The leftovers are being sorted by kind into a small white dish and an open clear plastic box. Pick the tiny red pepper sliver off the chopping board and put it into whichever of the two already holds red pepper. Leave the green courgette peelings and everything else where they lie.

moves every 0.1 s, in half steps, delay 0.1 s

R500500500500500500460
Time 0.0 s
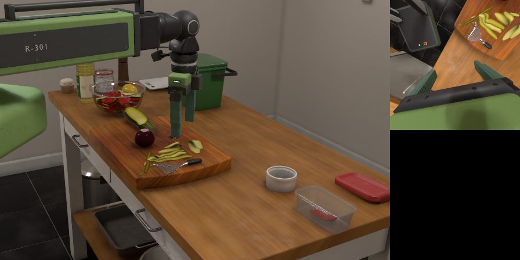C521 R494610555500600500528500596110e475543539

R504500503499490496460
R510500503497476490460
R516498514497454481460
R520494527498436473466
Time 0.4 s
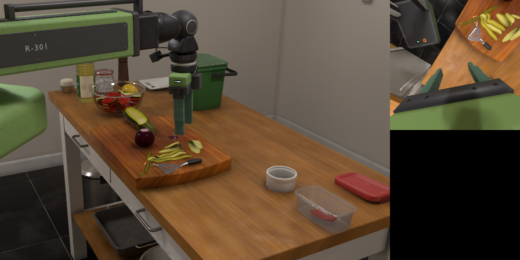C521 R495610555505600499517500599070e473543540

R519492549500422470500
R513488566504414470500
R499486581506412471500
R485484593510412475500
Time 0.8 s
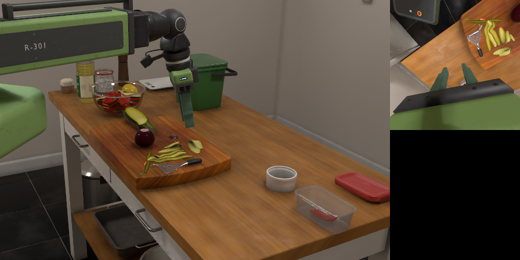C521 R497609565521598507470500595040e466543543

R466484602513410478500
R447484606515410482500
R427484607514408486500
R411486603514410490500
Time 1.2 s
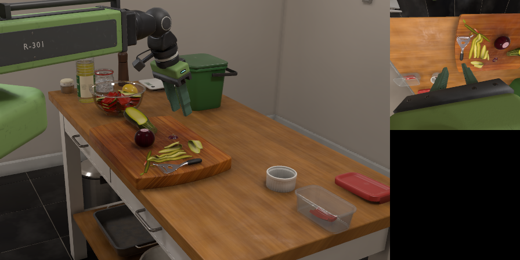C521 R488606585522594528421500562040e458543547

R401486591513414494500
R397490577511420495500
R405492558508432499500
R420494539506446501500
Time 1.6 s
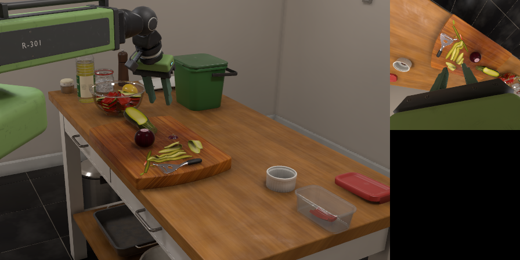C521 R473605596512591539403501526040e451543550

R446496525504464503500
R470496512
R487498504502492500500
hold
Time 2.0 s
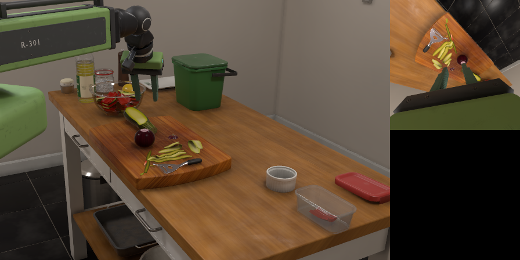C521 R466604599505591542401500510040e449543551

R500500500
hold
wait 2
R500502500
R500512500e502512500
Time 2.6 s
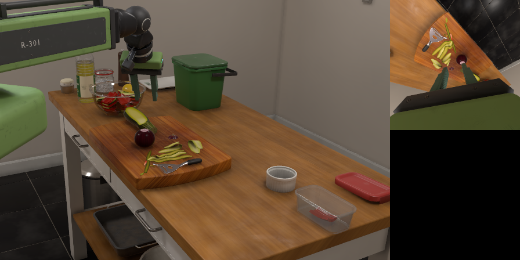C521 R466604599505591542401500510040e449543551

R500526500e502524500
R500540500e502540500
R500554500e503548505
R500566500e503554508
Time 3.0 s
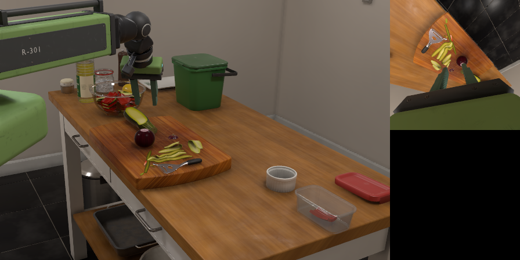C521 R466611599505591542401500510040e449549551

R500570500e505558509
R500570500e503558508
R500568498e503558505
R500566498e502558500
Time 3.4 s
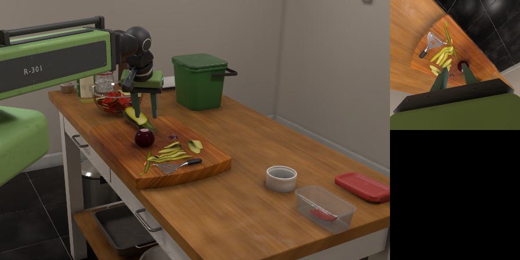C521 R466621599504591540401500510040e449559552

R500568498e504558503
R502566500e504558503
R502568500e503558505
R500568500e504558503
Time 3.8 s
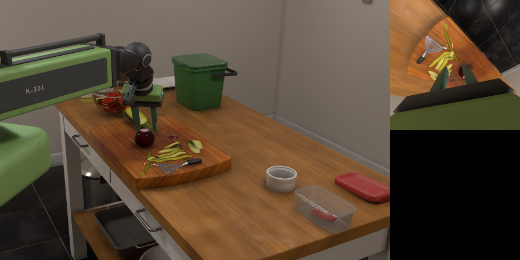C521 R466630599504591540401500510040e449569552

R500566500e502558502
R500566500e502558502
R500566500e502558502
R500564500e502558500
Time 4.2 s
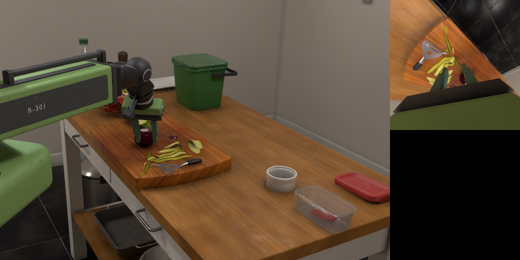C521 R466641599504591541401500510040e449579552

R500558500e501558496
R500546500e501548494
R500528500
hold
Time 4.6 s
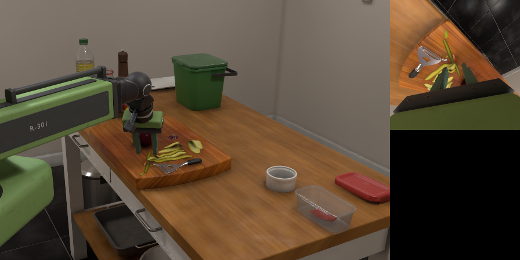C521 R466648599505591542401500510040e448587551

hold
hold
R498504498498500502470
R494504497496502501500
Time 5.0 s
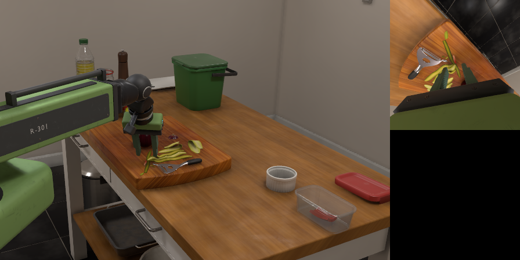C521 R466649599504591542401500510023e449588551

R494504497
hold
hold
hold
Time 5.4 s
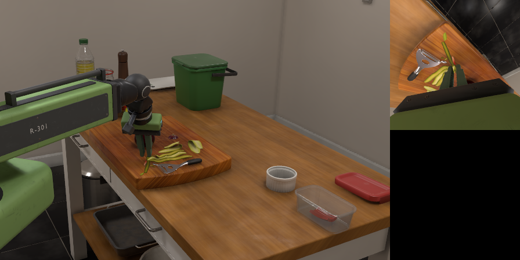C521 R465649599504591540401500511010e448588552

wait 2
R500506500
R500516500e500516500
R500528500e500528500
R500532500e500532500
R500524500
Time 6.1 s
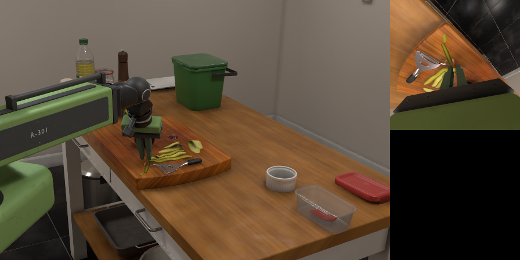C521 R465653599504591540401500511010e448591551

hold
hold
hold
hold
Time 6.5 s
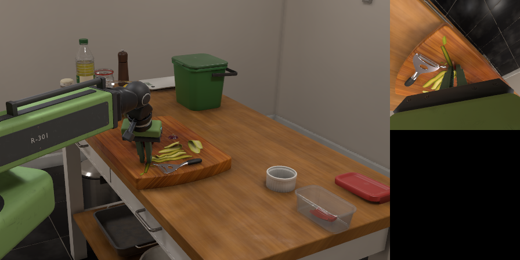C521 R465654599504591540401500511010e448593551

R500500500500500500497
hold
R500500500500500500497
hold
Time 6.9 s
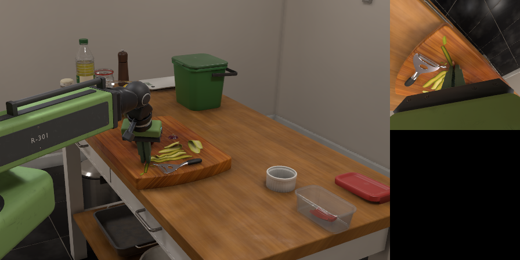C521 R465654599505591540401500511003e448593551

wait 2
R500496500
R500484500500500500507e502484500
R500466500e502466500
R502448500e501454496
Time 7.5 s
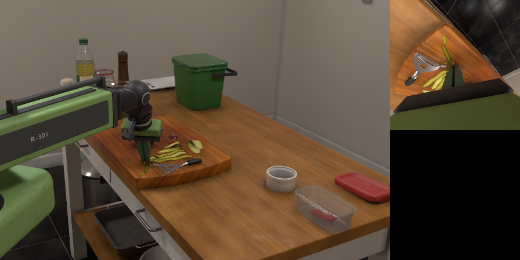C521 R465652599505591540401500511004e448591551

R502436500e501444494
R500432500e501442494
R500436500e500442498
R500448500e501446504
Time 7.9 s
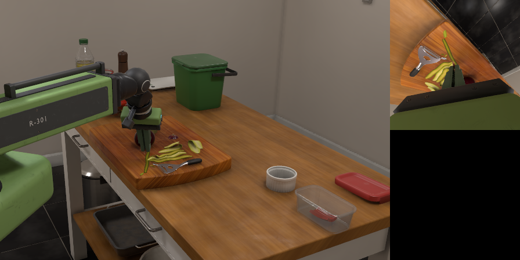C521 R465641599505591541401500511004e448581551

Re501466504
hold
hold
hold
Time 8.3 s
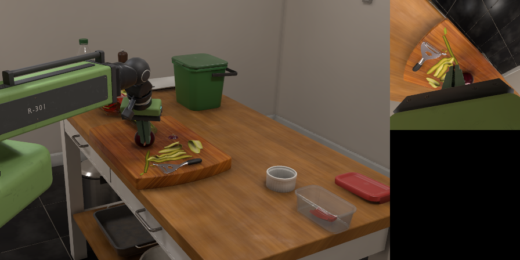C521 R465638599505591540401500511004e448577551

R524498489502504500500
R549496481502508500500
R583494467504512499500
R605494458506516499500
R620492450506520497500
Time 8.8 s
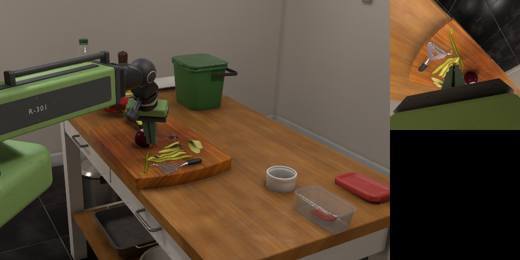C521 R477637594507590542401500517004e456577547

R626492447506520497500
R627492445506520497500
R627494445506520497500
R627494443505520497500
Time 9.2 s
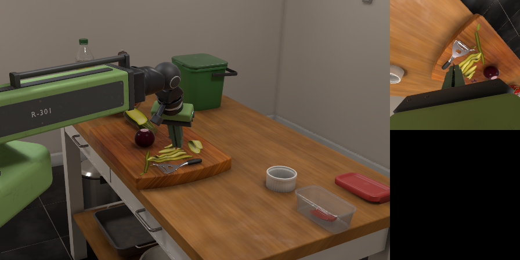C521 R495636587512589544404500527004e471577539

R627494443505520497500
R625494441505520497500
R625494441505520497500
R624496438505520497500
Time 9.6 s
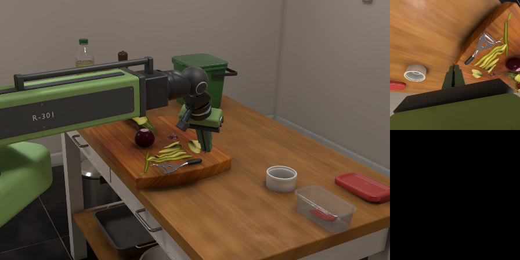C521 R516635577518587545407500537004e486576532

R624496438503520496500
R624496436502520498500
R624494434502520498500
R622494434503520496500
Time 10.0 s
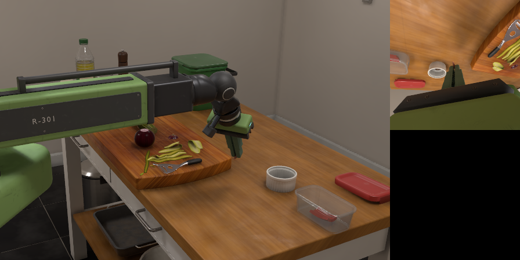C521 R537634567524586545412500547004e501577524

R622496432503520496500
R620496432503520496500
R620496432502520498500
R619498430500520498500
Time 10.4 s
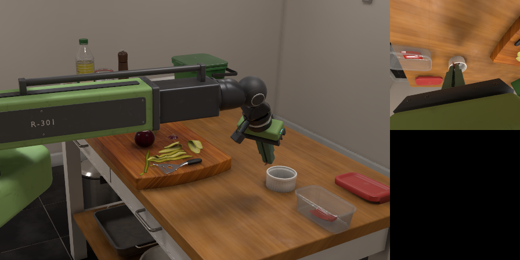C521 R560633554530585543419499558004e517577516

R617498429500520498500
R610498432500518498500
R601498439500516498500
R582498449500514498500
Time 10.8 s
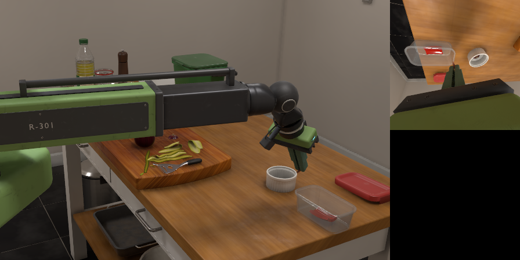C521 R577633544534585541424500565004e532577509

R562498460500512498500
R538498475
hold
hold
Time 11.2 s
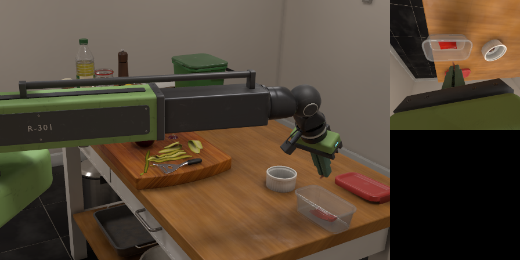C521 R587633538537584539428500570004e538577506

hold
hold
R500504500
R500514500e500516500
R500532500e500532500
